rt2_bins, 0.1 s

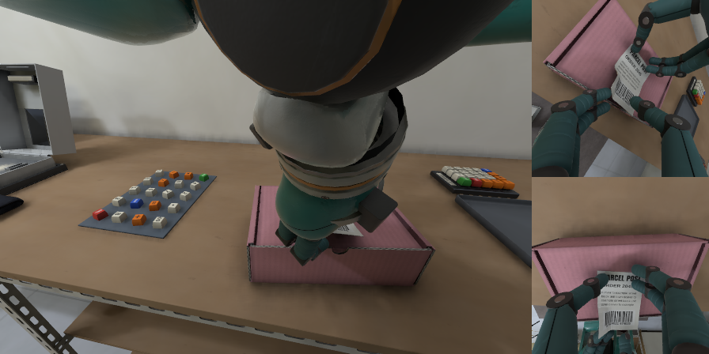R 493 -93 93, -10 -4 -99, 0 -100 4, 31, tips 0 -25 145, 12 23 147, -12 23 147. L 386 -74 114, 53 -25 -81, 42 -76 51, 26, tips 0 22 146, 12 -20 146, -12 -22 147. Base. Head 0 28. Camera 198 0 275, 88 0 -47, 0 -100 0

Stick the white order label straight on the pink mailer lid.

0 128 128 128 128 128 128 184 128 128 128 128 128 128 128 128 128 130 140 132 122 129 128 194 128 128 128 128 128 128 128 128 128 128 128 128 128 128
